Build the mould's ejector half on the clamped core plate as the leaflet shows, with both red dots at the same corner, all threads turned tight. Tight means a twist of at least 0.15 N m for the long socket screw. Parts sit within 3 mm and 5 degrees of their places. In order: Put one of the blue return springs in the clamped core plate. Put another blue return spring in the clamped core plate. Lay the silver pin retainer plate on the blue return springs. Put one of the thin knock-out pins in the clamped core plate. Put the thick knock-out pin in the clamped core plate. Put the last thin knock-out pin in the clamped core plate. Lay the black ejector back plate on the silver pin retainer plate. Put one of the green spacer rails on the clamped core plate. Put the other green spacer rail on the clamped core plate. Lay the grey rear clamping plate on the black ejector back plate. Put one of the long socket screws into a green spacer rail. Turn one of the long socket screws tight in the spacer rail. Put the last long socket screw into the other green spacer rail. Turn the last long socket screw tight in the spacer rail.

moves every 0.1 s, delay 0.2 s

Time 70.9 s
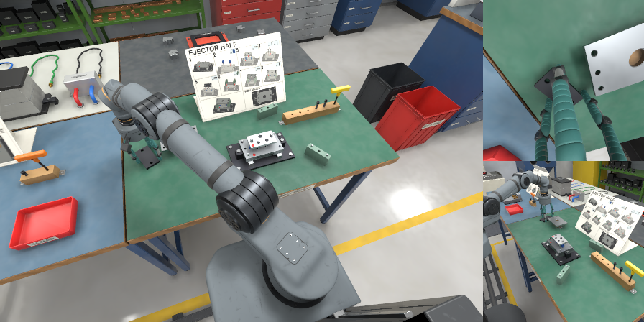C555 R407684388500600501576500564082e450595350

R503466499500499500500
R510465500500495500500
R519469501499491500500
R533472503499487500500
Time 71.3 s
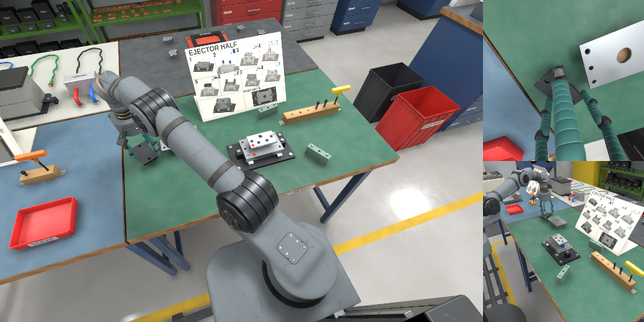C555 R408675388500600501576499565081e452590349

R546474503500483500500
R553477503500482500500
R556482502499482499500
R556487503499483499500
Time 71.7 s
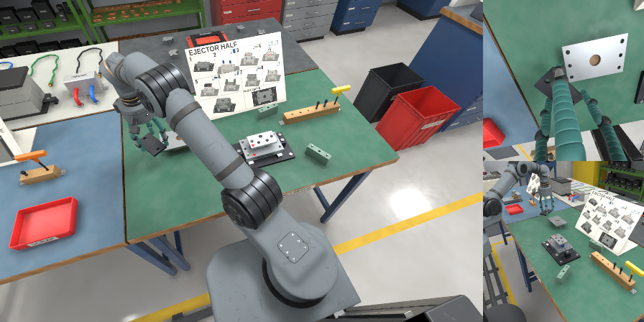C555 R421663389499600501562499579081e463572348

R556490503499483499500
R558491503499483499500
R558492503499483499500
R557494504499484499500
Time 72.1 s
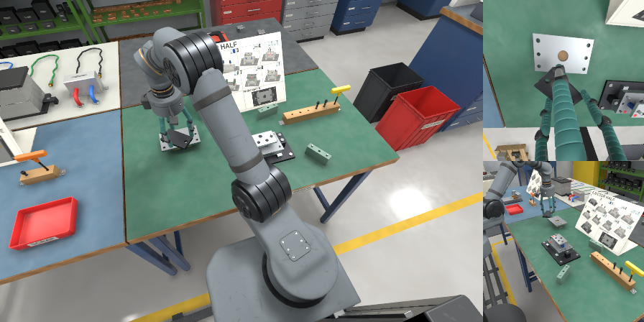C555 R445657390499600501538499592081e480558348

R557496504499484499500
R557497503500484499500
R557497503500484499500
R557498503499484499500
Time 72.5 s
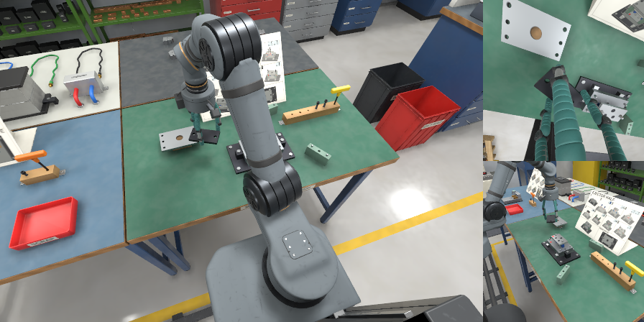C555 R471655392499600500513500599081e497551347

R557499504499484499500
R557500504500485499500
R555501503500486499500
R546501502500488499500
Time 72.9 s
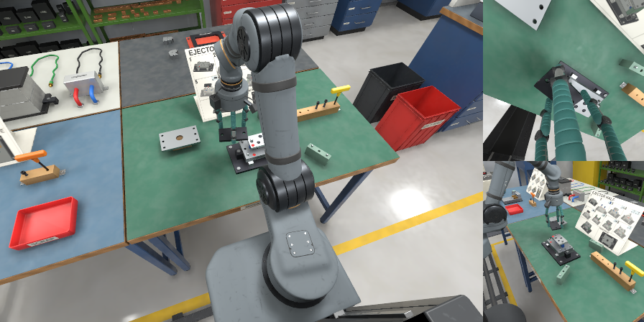C555 R496655393499600500488500599081e513548347

R534502501500491499500
R520501501
R510500500500499499500
hold
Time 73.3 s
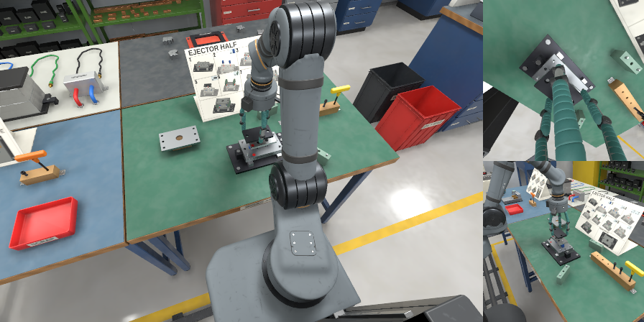C555 R514656394499600500471499596081e525547347

R501499500
hold
hold
hold
hold
